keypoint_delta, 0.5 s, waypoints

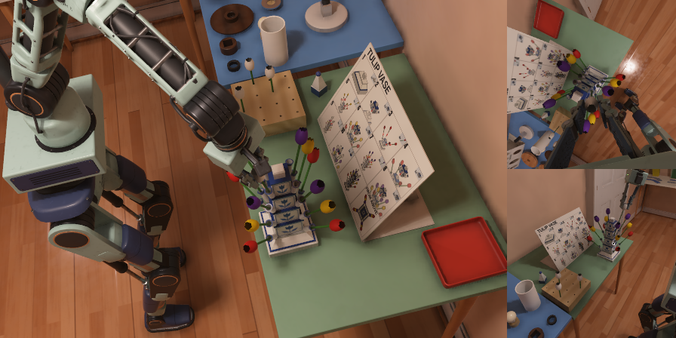R -111 896 602, 13 97 20, -57 24 -79, 28. Base. Camera 1212, -11 82 56, 99 13 0

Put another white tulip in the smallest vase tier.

R499496499509496512492504489
